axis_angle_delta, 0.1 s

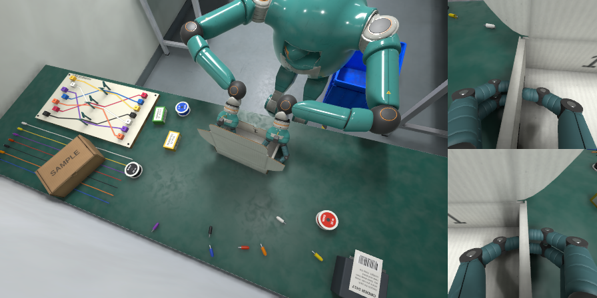R 660 -117 26, 75 4 -66, 9 -100 4, 4, tips 0 -10 129, 12 12 131, -12 11 131. L 625 101 17, 73 15 -67, 15 -99 -6, 6, tips 0 7 128, 12 -16 130, -12 -16 130. Base. Camera 913 165 824, -28 -30 -91, -52 85 -12

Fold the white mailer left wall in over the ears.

right position: 2.8 0.2 0.0; rotation: -0.01 -0.06 1.00 3.5; gripper: 0.0; thumb: 0.0 0.9 -0.7; index: 0.0 -0.8 -0.4; middle: 0.0 -0.8 -0.4
left position: 1.7 -0.4 -0.1; rotation: -0.08 -0.18 0.98 3.1; gripper: 0.0; thumb: 0.0 -0.5 -0.3; index: 0.0 0.7 -0.2; middle: 0.0 0.5 -0.2
base: 0.0 0.0 0.0
